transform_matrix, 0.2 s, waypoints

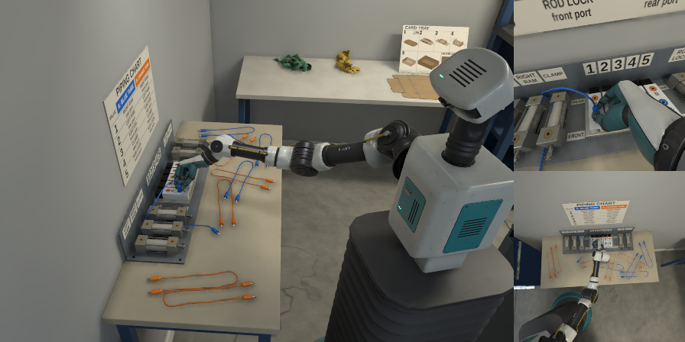R 602 -550 926, 42 52 -75, 77 -63 -1, 0, tips 18 41 123, 16 62 125, 7 45 63, -10 43 56, -22 41 51. Base. Camera 569 582 1864, -17 -77 -61, -98 20 2
matrix: 0.479 0.773 0.417 0.602 0.574 -0.635 0.518 -0.550 0.664 -0.008 -0.747 0.926; gripper: 0.000; thumb: 0.018 0.041 0.123; index: 0.016 0.062 0.125; middle: 0.007 0.045 0.063; ring: -0.010 0.043 0.056; little: -0.022 0.041 0.051
base: 0.000 0.000 0.000

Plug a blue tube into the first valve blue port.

matrix: 0.489 0.774 0.402 0.600 0.575 -0.632 0.520 -0.550 0.656 -0.023 -0.754 0.921; thumb: 0.021 0.076 0.101; index: 0.024 0.022 0.101; ring: -0.011 0.042 0.056; little: -0.021 0.041 0.051
base: 0.000 0.000 -0.001
